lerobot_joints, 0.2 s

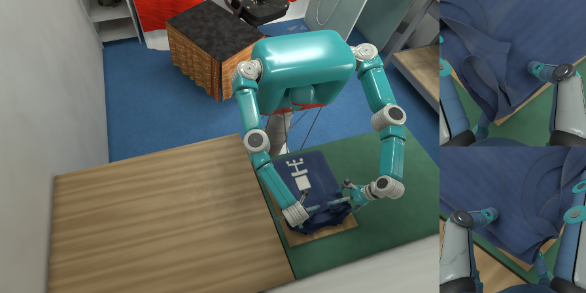R joints 78 23 -54 27 92 -92 14, 599 -170 86, -19 35 -92, 98 8 -17, 55, tips 0 -34 123, 93 0 111, 0 34 124, -92 0 112. L joints 83 15 -70 31 107 -80 33, 585 46 86, -15 -37 -92, -98 -6 18, 56, tips 0 34 123, 96 0 108, 0 -35 123, -96 0 108. Torso joints 413. Base. Camera 809 -544 1132, -49 10 -86, 20 98 0
{"right_j1.pos": 77.6, "right_j2.pos": 23.0, "right_j3.pos": -53.8, "right_j4.pos": 27.5, "right_j5.pos": 92.0, "right_j6.pos": -91.8, "right_j7.pos": 14.0, "right_grip.pos": 44, "right_thumb_x.pos": 0.0, "right_thumb_y.pos": -34.2, "right_thumb_z.pos": 123.3, "right_index_x.pos": 93.0, "right_index_y.pos": 0.0, "right_index_z.pos": 111.4, "right_middle_x.pos": 0.0, "right_middle_y.pos": 34.4, "right_middle_z.pos": 123.7, "right_ring_x.pos": -91.9, "right_ring_y.pos": 0.0, "right_ring_z.pos": 112.3, "left_j1.pos": 83.1, "left_j2.pos": 15.3, "left_j3.pos": -70.2, "left_j4.pos": 31.4, "left_j5.pos": 106.6, "left_j6.pos": -80.3, "left_j7.pos": 33.2, "left_grip.pos": 44, "left_thumb_x.pos": 0.0, "left_thumb_y.pos": 34.3, "left_thumb_z.pos": 123.0, "left_index_x.pos": 95.9, "left_index_y.pos": 0.0, "left_index_z.pos": 108.4, "left_middle_x.pos": 0.0, "left_middle_y.pos": -34.6, "left_middle_z.pos": 123.4, "left_ring_x.pos": -95.9, "left_ring_y.pos": 0.0, "left_ring_z.pos": 108.5, "t1.pos": 412.6, "forward.pos": 0.0, "left.pos": 0.0, "turn_left.pos": 0.0}

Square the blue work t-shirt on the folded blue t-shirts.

{"right_j1.pos": 77.0, "right_j2.pos": 23.9, "right_j3.pos": -53.6, "right_j4.pos": 29.8, "right_j5.pos": 92.0, "right_j6.pos": -91.3, "right_j7.pos": 15.0, "right_grip.pos": 44, "right_thumb_x.pos": 0.0, "right_thumb_y.pos": -34.3, "right_thumb_z.pos": 123.3, "right_index_x.pos": 96.2, "right_index_y.pos": 0.0, "right_index_z.pos": 108.2, "right_middle_x.pos": 0.0, "right_middle_y.pos": 34.6, "right_middle_z.pos": 123.6, "right_ring_x.pos": -95.9, "right_ring_y.pos": 0.0, "right_ring_z.pos": 108.3, "left_j1.pos": 83.0, "left_j2.pos": 15.6, "left_j3.pos": -70.4, "left_j4.pos": 32.1, "left_j5.pos": 106.2, "left_j6.pos": -79.8, "left_j7.pos": 33.5, "left_grip.pos": 44, "left_thumb_x.pos": 0.0, "left_thumb_y.pos": 34.4, "left_thumb_z.pos": 123.0, "left_index_x.pos": 96.0, "left_index_y.pos": 0.0, "left_index_z.pos": 108.3, "left_middle_x.pos": 0.0, "left_middle_y.pos": -34.7, "left_middle_z.pos": 123.3, "left_ring_x.pos": -95.8, "left_ring_y.pos": 0.0, "left_ring_z.pos": 108.5, "t1.pos": 412.6, "forward.pos": 0.0, "left.pos": 0.0, "turn_left.pos": 0.0}
